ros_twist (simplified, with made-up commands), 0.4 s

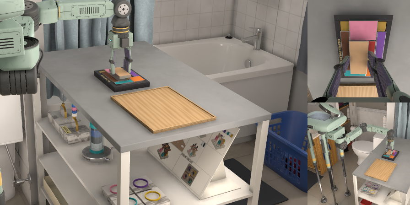R 707 309 60, 0 0 -100, 100 0 0, 49. Base. Camera -120 -1435 745, 45 80 -39, 88 -48 4

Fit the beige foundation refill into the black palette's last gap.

twist: {linear: {x: -0.002, y: -0.001, z: -0.031}, angular: {x: 0.00, y: 0.00, z: 0.00}}
gripper: {position: 0.044}
cmd_vel: {linear: {x: 0.000, y: 0.000}, angular: {z: 0.000}}
